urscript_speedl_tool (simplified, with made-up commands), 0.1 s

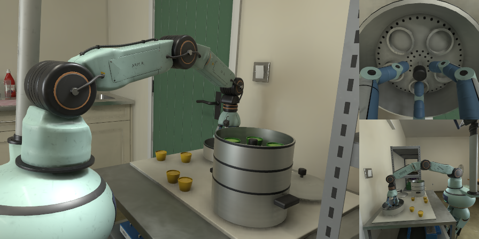R 213 330 1119, 0 100 0, -67 0 74, 39, tips 0 -28 146, 23 14 146, -23 13 146. Base. Camera 394, 1 19 98, 100 -3 0

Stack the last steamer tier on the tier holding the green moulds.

speedl(in_tool([0.000, 0.000, 0.000, 0.00, 0.00, 0.00]), a=5)
rq_move(195)
set_thumb([0.000, -0.080, 0.024])
set_index([0.074, 0.039, 0.034])
set_middle([-0.074, 0.041, 0.034])
set_base([0.000, 0.000, 0.00])
